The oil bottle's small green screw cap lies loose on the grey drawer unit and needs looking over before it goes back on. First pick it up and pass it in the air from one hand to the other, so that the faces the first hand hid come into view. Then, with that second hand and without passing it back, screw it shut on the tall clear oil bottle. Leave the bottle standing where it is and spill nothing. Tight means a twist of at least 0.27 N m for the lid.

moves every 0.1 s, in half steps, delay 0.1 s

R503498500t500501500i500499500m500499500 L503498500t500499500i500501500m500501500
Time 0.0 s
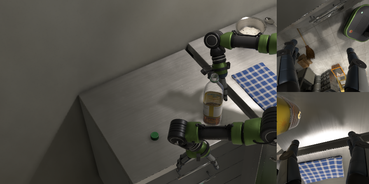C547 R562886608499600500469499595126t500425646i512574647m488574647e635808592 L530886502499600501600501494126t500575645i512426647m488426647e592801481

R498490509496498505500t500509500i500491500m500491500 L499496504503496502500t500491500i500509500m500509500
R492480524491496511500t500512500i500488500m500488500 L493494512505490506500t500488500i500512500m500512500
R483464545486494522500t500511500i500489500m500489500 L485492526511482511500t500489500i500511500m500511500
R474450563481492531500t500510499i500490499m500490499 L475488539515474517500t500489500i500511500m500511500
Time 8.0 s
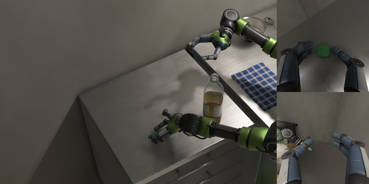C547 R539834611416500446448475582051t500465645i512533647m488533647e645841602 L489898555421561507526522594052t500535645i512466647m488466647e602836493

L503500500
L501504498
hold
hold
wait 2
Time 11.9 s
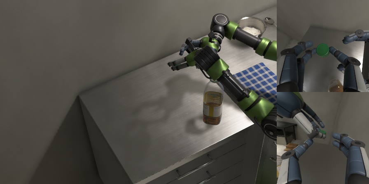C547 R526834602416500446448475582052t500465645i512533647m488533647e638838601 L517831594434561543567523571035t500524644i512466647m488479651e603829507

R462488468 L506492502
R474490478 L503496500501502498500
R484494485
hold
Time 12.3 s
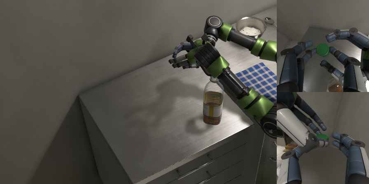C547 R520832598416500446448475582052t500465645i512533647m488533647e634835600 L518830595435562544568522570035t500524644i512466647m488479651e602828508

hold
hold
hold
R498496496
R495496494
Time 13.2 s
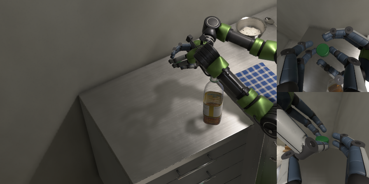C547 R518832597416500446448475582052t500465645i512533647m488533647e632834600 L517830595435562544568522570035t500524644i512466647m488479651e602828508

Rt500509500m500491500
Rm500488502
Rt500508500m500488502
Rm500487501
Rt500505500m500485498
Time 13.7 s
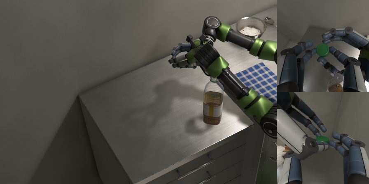C547 R518832597416500446448475582039t500472645i512533647m488522648e632834599 L517830595435562544568522570035t500524644i512466647m488479651e602828508

Rt500506500m500484497
Rt500508499m500483496
Rt500510498
Rt500512497
Rt500514496m500484495
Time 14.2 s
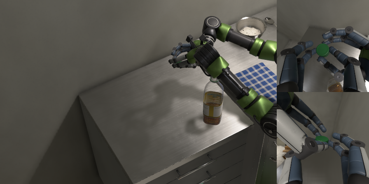C547 R518832597416500446448475582037t500472646i512533647m488518650e632834600 L517830595435562544568522570034t500524644i512466647m488478651e602828508

Rt500515495
hold
hold
L504496495t500501500m500510497
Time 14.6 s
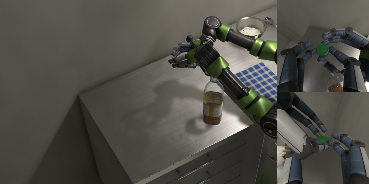C547 R518832597416500446448475582035t500474646i512533647m488520650e632834599 L517830595435562544568522570034t500524644i512466647m488479651e602828508

L505494494t500499500m500501500
L510488490t500501500i500498500m500498500
L519478485t500501500i500497500m500497500
L534460473502500501500t500503499i500495500m500496499
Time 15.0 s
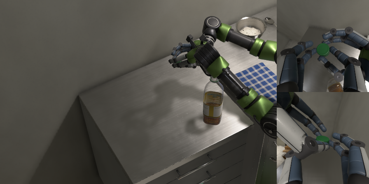C547 R518832597416500446448475582035t500475645i512533647m488520650e632834599 L518829595435562544568522570037t500526645i512466647m488477651e602828508

L549450462503498502500t500508500i500492500m500492498
L576464447510498507500t500516501i500485500m500480497
L596492438517496513500t500523501i500479500m500474497
L604538437525494520500t500527501i500475500m500472497
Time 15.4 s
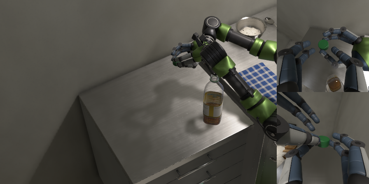C547 R518832597416500446448475582035t500475645i512533647m488521651e632834600 L524823591434560545568521571054t500534645i512457647m488469649e605832506

R505496496 L604574441533492523500t500528500i500479500m500473498
R521494489 L598598445536490525500t500525499i500486499m500478499
R542492482 L596610448538490527500t500516499i500491499m500485500
R569488470500498500500 L596614448538490527500m500491499
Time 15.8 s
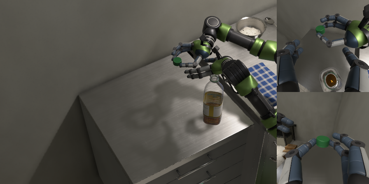C547 R519832597416500446448475582035t500475645i512533647m488521651e633834599 L539831582427546550563518576118t500567646i512430647m488435647e624848491

R592482462500496500500 L596616448538490527500
R607478456500494500500 L596616448538490527500
R613478456500494500500 L592614450538490527500m500499500
R612478453500494500500 L584606454534490524500
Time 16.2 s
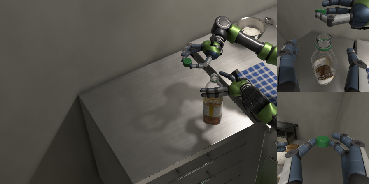C547 R530830592416500445447475581035t500475645i512533647m488521651e642842595 L554849576419524554557510581126t500575645i512426646m488426646e647857471

R611478454499494502500 L571594457531490522500
R603480458499494502500 L555578462524490518500
R592482462499494502500 L542562469517492513500
R576486467500494500500 L527540478
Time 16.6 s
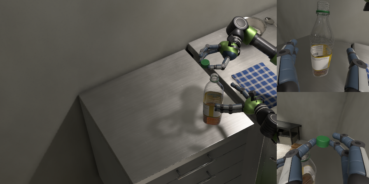C547 R545827586418500443445475580035t500475645i512533647m488521651e654849589 L565862570416507554554503584126t500575645i512426646m488426646e659857458

R560488475
R538492484 L506506495503498502500
hold
R509496495 L501500498
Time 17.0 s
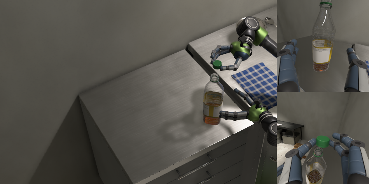C547 R557825582419500442443475579035t500475645i512533647m488521651e661852586 L569868567414500551551501586126t500575645i512426646m488426647e661857456

R505498496
hold
hold
R502500497499500502500t500499501 L483504509t500496500i500504500m500504500
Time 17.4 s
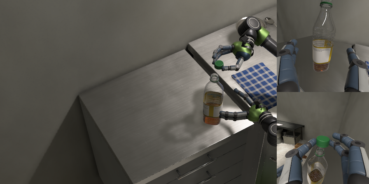C547 R559824581419500441443475578035t500475645i512533647m488521651e661853585 L569868567414499551551500586126t500575645i512426646m488426647e661857456

Rt500498501 L460510522t500488500i500512500m500512500
R500504497496498502500t500498501 L435518538t500488500i500512500m500512500
R498504499495498504500t500504500 L422522546t500489500i500511500m500511500
R497506498493498502500t500510498 L428520541t500489500i500511500m500511500
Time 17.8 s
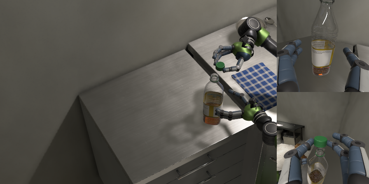C547 R559825581419499441443475578039t500468647i512533647m488515649e662853585 L563870571414499551551500586109t500563646i512438647m488438647e657857460

R500504497t500517496 L446516531498500499500t500489500i500512500m500511500
R501502496496500502500 L469508517t500489500i500512500m500511500
L487504507t500489500i500512500m500511500
R504500495t500504499 Lt500489500i500512500m500511500
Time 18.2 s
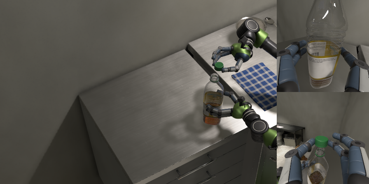C547 R558826581420496440443477579036t500472646i512533647m488518650e662853585 L554873576414500551551500586083t500551646i512451647m488450647e650857468

R502500497t500505499 Lt500499500i500506500m500511500
Rt500506498 Lt500497500i500503500m500502500
Rt500510497 Lt500488499i500508499m500507499
Rt500514496 Lt500479498i500513499m500512499
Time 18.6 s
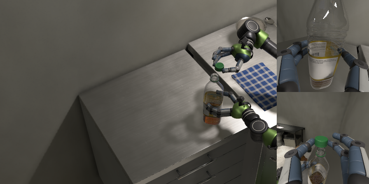C547 R558826580420496441443477579037t500471646i512533647m488517650e662853585 L554873576414500551551500586077t500549646i512455647m488455647e650857469

R501498498t500516496 Lt500478498i500515499m500514499
Lt500477497i500518498m500517498
Lt500479497i500519498
Lm500517498
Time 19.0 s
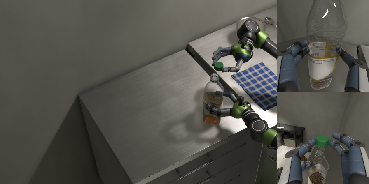C547 R558826581420496441443477579035t500475645i512533647m488520650e662853585 L554873576414500551551500586070t500543645i512456647m488456647e650857469

hold
hold
L501502498
hold
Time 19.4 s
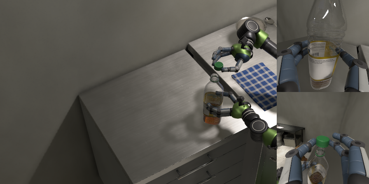C547 R558826581420496441443477579035t500475645i512533647m488520651e662853585 L554873576414500551551500586069t500543645i512457647m488457647e650857469

hold
hold
hold
hold
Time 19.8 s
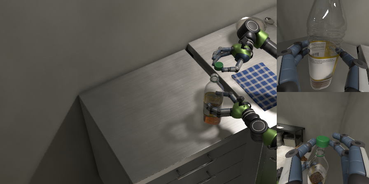C547 R558826580420496441443477579035t500475645i512533647m488520651e662853585 L554873576414500551551500586068t500543645i512457647m488457647e650857469

hold
R500500500
hold
hold
hold
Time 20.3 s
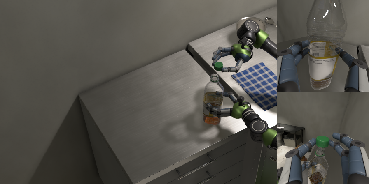C547 R558826581420496441443477579035t500475645i512533647m488520651e662853585 L554873576414500551551500586068t500543645i512457647m488457647e650857469

hold
R499508494
R496518492
R493532487
R488536486
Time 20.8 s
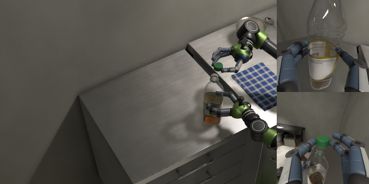C547 R558827580420496441443477579035t500475645i512533647m488520651e662853585 L554873576414500551551500586068t500542645i512457647m488457647e650857469

R487534485501498498500
R487528487
R489518489
R492512491
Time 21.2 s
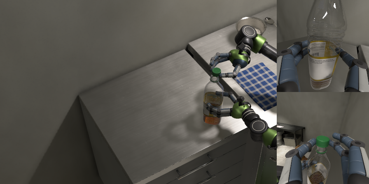C547 R556832578420496440442477578035t500475645i512533647m488520651e662853584 L554873576414500551551500586068t500542645i512457647m488457647e650857469

R493506492
hold
R498502496
R500504497
